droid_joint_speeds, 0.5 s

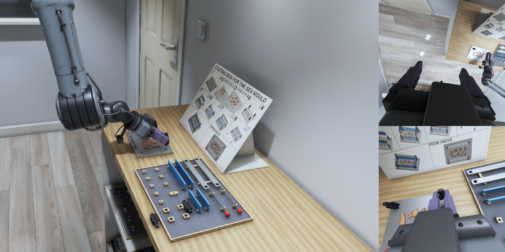R joints 7 26 -80 91 61 -39 33, 399 -116 62, 82 -4 -58, -5 -100 0, 16. L joints 153 49 -142 106 -83 35 131, 440 374 555, 0 0 -100, 0 -100 0, 94. Torso joints 726. Base. Camera -6 -1152 665, 39 81 -44, 91 -40 8

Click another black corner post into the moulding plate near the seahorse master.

[-0.01, -0.02, 0.01, -0.05, -0.02, 0.02, 0.05, 1.00, 0.00, 0.00, 0.00, 0.00, 0.00, 0.00, 0.00, 0.00, 0.000, 0.000, 0.000, 0.000]
